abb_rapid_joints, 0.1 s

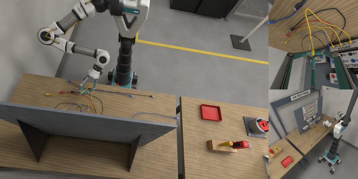R joints 59 51 -101 137 12 -110 61, 490 -257 971, 58 -44 -68, 79 51 34, 14, tips 0 -13 202, 9 5 197, -13 8 199. Torso joints 456. Base. Camera 911 23 1964, -45 7 -89, -10 99 13
MoveAbsJ [58.7,50.9,-100.5,136.7,12.3,-110.3,61.1], vmax, fine, tool0;
g_MoveTo 13.8;
Set_thumb [0.0,-13.3,201.9];
Set_index [9.4,5.4,197.4];
Set_middle [-13.4,8.1,199.4];
Set_torso [456.5];
Set_base [0.0,0.0,0.0];

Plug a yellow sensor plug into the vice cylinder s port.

MoveAbsJ [62.0,45.2,-102.0,134.7,12.3,-107.3,57.0], vmax, fine, tool0;
g_MoveTo 0.0;
Set_thumb [0.0,-6.3,200.0];
Set_index [3.1,-1.7,194.4];
Set_middle [-13.3,8.1,199.4];
